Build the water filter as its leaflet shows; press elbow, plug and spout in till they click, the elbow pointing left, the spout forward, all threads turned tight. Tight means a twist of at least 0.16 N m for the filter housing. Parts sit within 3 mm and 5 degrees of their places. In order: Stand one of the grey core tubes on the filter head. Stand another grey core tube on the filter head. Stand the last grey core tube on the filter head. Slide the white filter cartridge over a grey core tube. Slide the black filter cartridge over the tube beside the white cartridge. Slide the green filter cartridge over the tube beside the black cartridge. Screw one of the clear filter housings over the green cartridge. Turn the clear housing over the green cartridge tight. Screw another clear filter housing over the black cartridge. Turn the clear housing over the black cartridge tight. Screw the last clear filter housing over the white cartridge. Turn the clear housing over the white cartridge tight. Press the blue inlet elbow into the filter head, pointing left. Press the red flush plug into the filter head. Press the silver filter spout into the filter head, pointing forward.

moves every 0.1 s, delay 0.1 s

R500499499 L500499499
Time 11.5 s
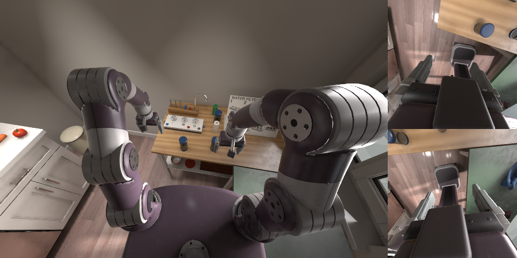C554 R539647324500600499600500494094e546536280 L443654358500600499600500494094e449547310

B504501499
B514503497
B527507494
R500501504 B540510491
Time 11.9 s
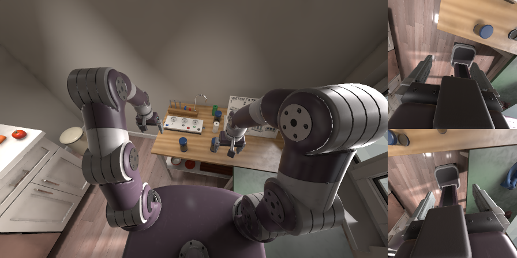C553 R539646325500600500600500494094e546536282 L443654359500600500600500494094e449547311

B549512488
B555513487
B557514486
B555513487
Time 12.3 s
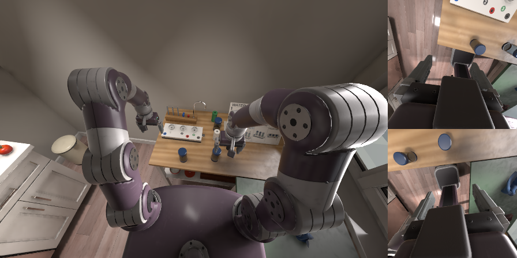C554 R539647324500600499600500494094e546536280 L444655358500600499600500494094e449547309

B549512488
B540510491
B528507494
B515503497
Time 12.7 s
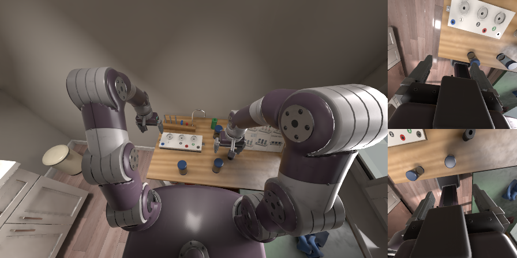C554 R539647323500600499600500494094e546536278 L444655357500600499600500494094e449546307

B510501498
B518500496
B532499494
B542499493
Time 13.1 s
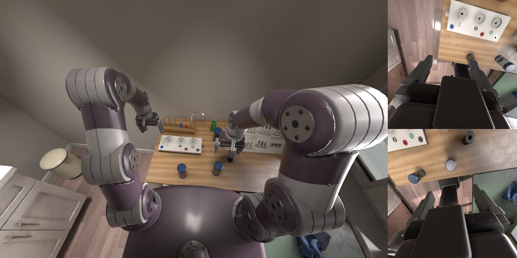C553 R539646326500600500600500494094e546536285 L443653360500600500600500494094e449547315

B544499492
B539499493
B526499496
hold
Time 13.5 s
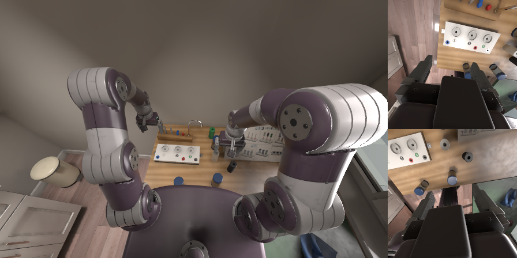C554 R539647323500600498600500494094e545536275 L443655357500600498600500494094e449547305

hold
hold
hold
hold
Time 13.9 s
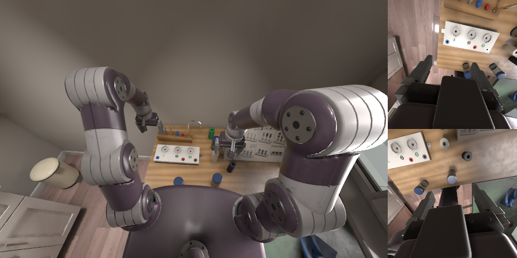C553 R539646325500600500600500494094e546536283 L443654359500600500600500494094e449547312

hold
hold
hold
hold
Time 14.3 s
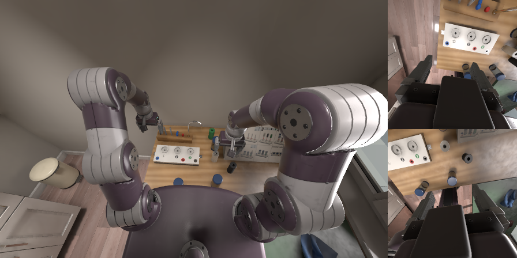C554 R539647324500600499600500494094e546536280 L443655358500600499600500494094e449547309

hold
L498505509501493500460
L497512520502485500460
L495517526503479501460
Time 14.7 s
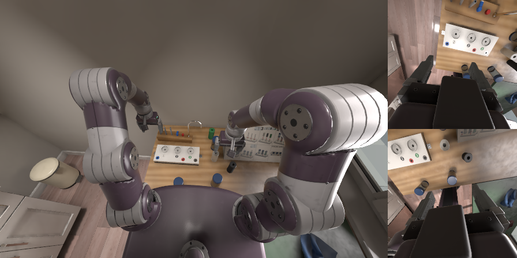C554 R539647325500600499600500494094e546536281 L443656361500600500600500501073e449547312

L494519529505477501468
L494519530505476501500
L494519529505475501500
L494520529505475502500
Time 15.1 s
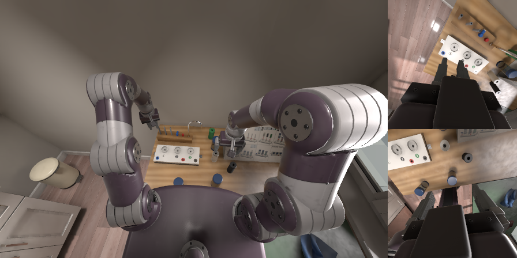C554 R539647324500600499600500494094e546536280 L440665375498600505592500538026e447558322

L494521529505475502500
L494522529505475502500
L493522528504475503500
L493523527504475504500
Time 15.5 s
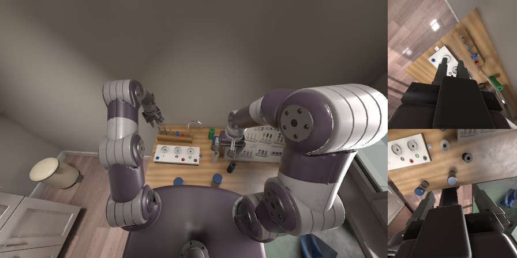C554 R539647324500600499600500494094e546536280 L437675387491599508572501569026e447570331

L494523526504475504500
L495524523504476504500
L495525520503477503500
L496522514503481503500
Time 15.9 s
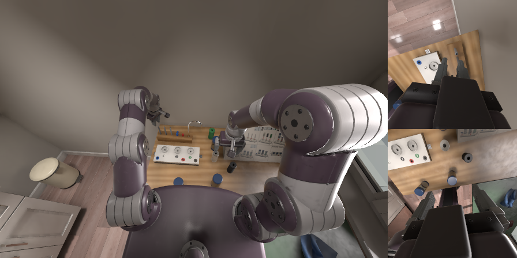C554 R539647324500600499600500494094e546536280 L435684396484598507547501588026e448581337

L498518507502487503500
L499513502502493502500
L500509500
L500506499501500500500
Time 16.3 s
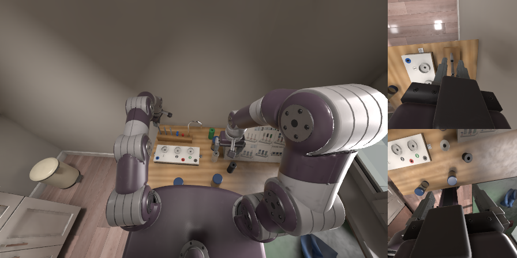C554 R539647324500600499600500494094e546536280 L434692399480598506532500595026e449592341

L500503499
L500501499
hold
hold
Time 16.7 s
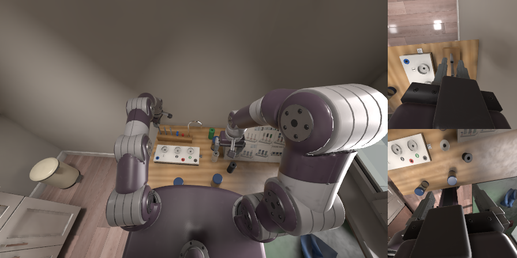C554 R539647324500600499600500494094e546536280 L434693399480598507532500595026e449593341

hold
hold
hold
L501498498
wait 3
L500509499
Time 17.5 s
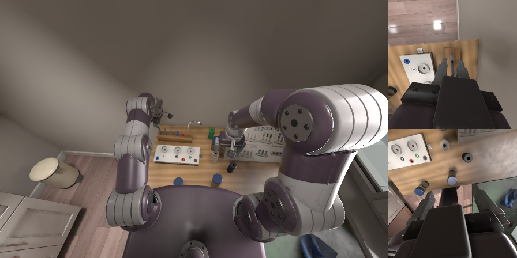C554 R539647324500600499600500494094e546536280 L434693399480598507532500595026e449593341

L500519499
L500526499
L501526500
L501522500
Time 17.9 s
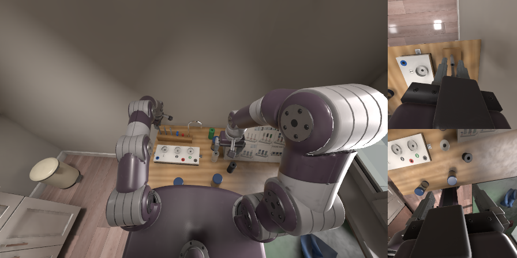C554 R539647324500600499600500494094e546536280 L434702399480598506532500595026e449601342

L501515499
L500507498
hold
hold
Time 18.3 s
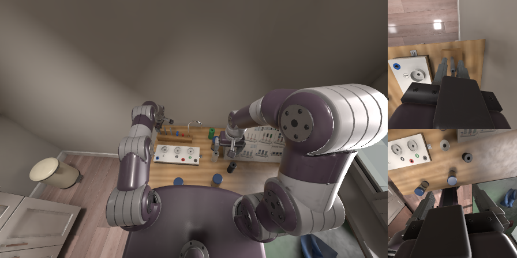C554 R539647324500600499600500494094e546536280 L434708399480598507532500595026e449605342

L501499500500500500474
hold
L500499499
hold
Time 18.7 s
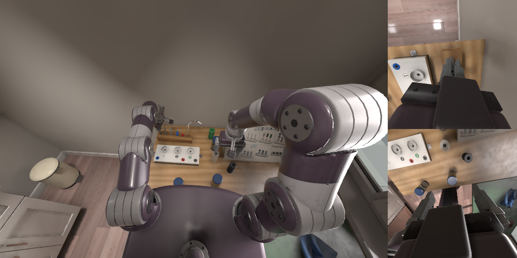C554 R539647324500600499600500494094e546536280 L434708399480598507532500595010e449605343

hold
hold
L500485499
L500471498
L501463498500499500500
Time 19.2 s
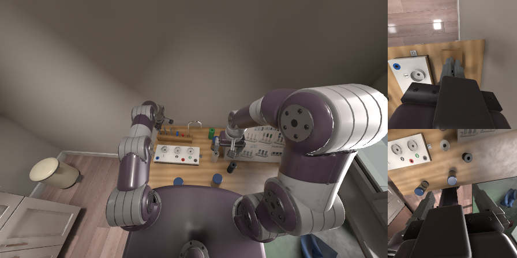C554 R539647324500600499600500494094e546536280 L434706399480598507532500595010e449603342

L501463496500497500500
L504468489499491500500
L507476480499485500500
L510484472499482500500
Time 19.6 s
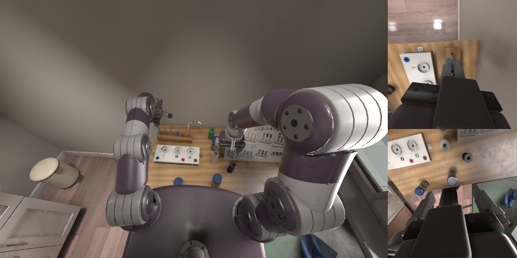C554 R539647324500600499600500494094e546536280 L435691397480598506527500596010e450590340

L511488467500480500500
L512492464500479500500
L513495463499479499500
L513499464499479499500
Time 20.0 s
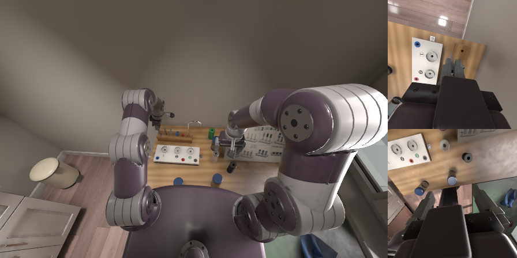C554 R539647324500600499600500494094e546536280 L440686383479598500495499600010e453578335

L513502465499480500500
L512506467499480500500
L510511471499482500500
L507515480500487500500
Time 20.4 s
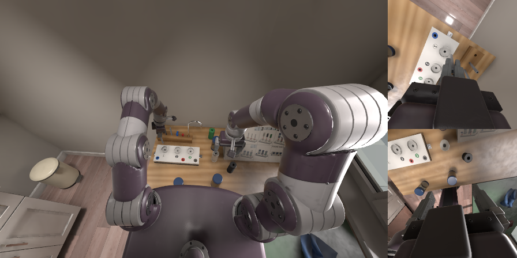C554 R539647324500600499600500494094e546536280 L444687370480598494469500595010e455574332

L504517490500491500500
L501515496
L500511498
L500506499
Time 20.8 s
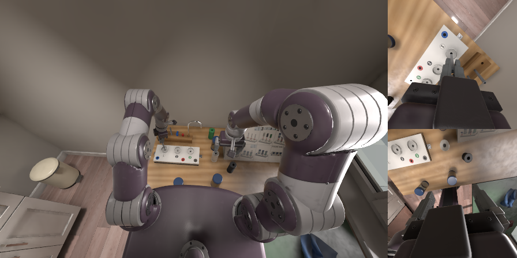C554 R539647324500600499600500494094e546536280 L446695365481598490456500590010e456579334

L500503499
L500501499
hold
hold
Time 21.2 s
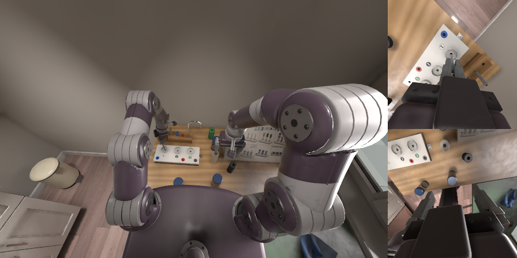C554 R539647324500600499600500494094e546536280 L446696365481598490456500590010e456580334

hold
L501500499
L500503498
L500504498
L500505498
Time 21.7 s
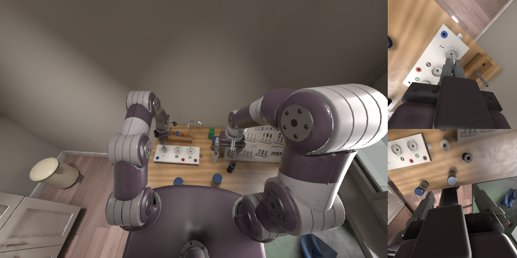C554 R539647324500600499600500494094e546536280 L446698365481598490456500590010e456581335

L500505499
L500505499
L500505499
L500505499
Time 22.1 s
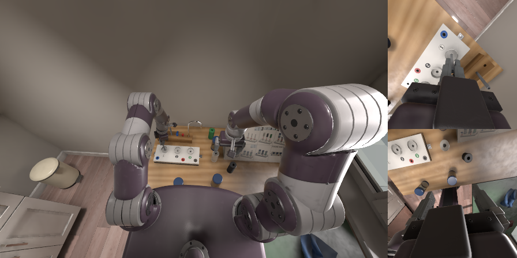C554 R539647324500600499600500494094e546536280 L446700365481598490456500590010e456583335

L500505499
L500505499
L500505499
L500504499
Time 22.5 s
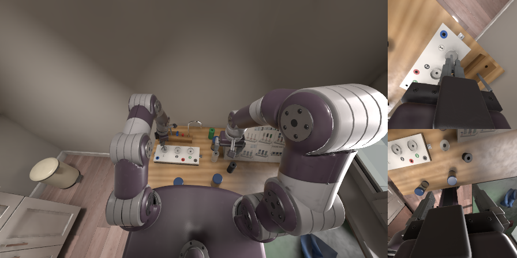C554 R539647324500600499600500494094e546536280 L446703365481598490456500590010e456585336

L501504499
L501503499
hold
L500499499
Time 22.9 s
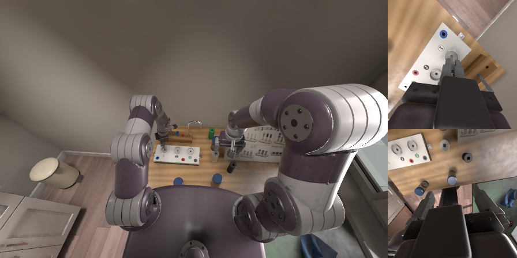C554 R539647324500600499600500494094e546536280 L446704365481598490456500590010e456586337

hold
hold
hold
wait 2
L500499499500500500516
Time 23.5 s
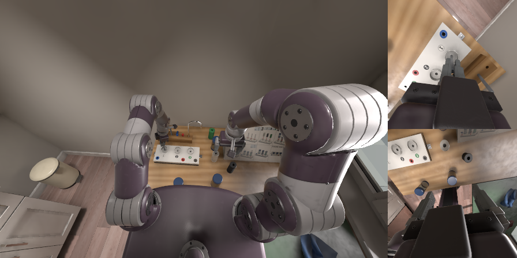C554 R539647324500600499600500494094e546536280 L446704365481598491456500590010e456586337

hold
hold
hold
L500491499
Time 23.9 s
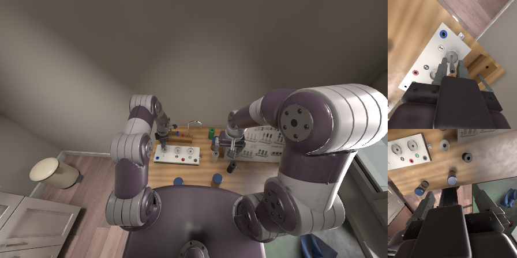C554 R539647324500600499600500494094e546536280 L446704365481598490456500590026e456586336

L500477499
L500468502501502499500
L500467505501505498500
L500472515501509497500
